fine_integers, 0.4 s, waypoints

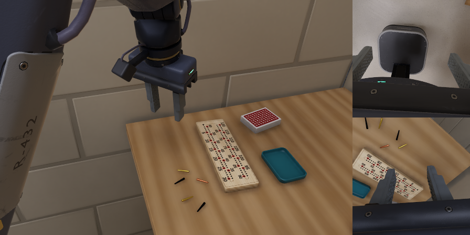R 363 -541 189, 8 -11 -99, 82 57 0, 44. L 443 -49 292, 0 0 -100, 0 -100 0, 110. Camera -83 -354 532, 72 -34 -60, -41 -91 2
36263,-54137,18934,14041,26658,-948,4445,44342,-4886,29206,-31398,-9,28,11000

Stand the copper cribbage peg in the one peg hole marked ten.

34185,-57230,14207,19470,22544,-2013,4445,44346,-4880,29208,-31408,-10,12,11000
